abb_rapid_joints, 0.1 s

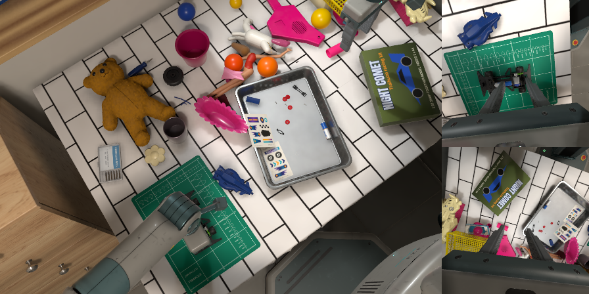R joints 94 65 -73 111 99 -108 48, 523 -399 211, 0 0 -100, 0 100 0, 60. L joints 104 42 -117 127 -92 70 -19, 474 193 30, 0 0 -100, -98 20 0, 58. Torso joints 564. Camera 277 180 1099, 28 -17 -94, -68 -73 -7
T_ROB_R: MoveAbsJ [93.8,64.5,-73.4,110.7,98.7,-107.8,47.6], vmax, fine, tool0;
T_ROB_R: g_MoveTo 60.0;
T_ROB_L: MoveAbsJ [104.3,41.7,-117.2,127.1,-92.0,69.7,-18.6], vmax, fine, tool0;
T_ROB_L: g_MoveTo 57.7;
Set_torso [563.9];

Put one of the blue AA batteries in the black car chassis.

T_ROB_R: MoveAbsJ [93.8,64.5,-73.4,110.7,98.8,-107.9,47.7], vmax, fine, tool0;
T_ROB_L: MoveAbsJ [105.5,41.9,-116.5,127.4,-90.3,70.5,-18.8], vmax, fine, tool0;
T_ROB_L: g_MoveTo 63.6;
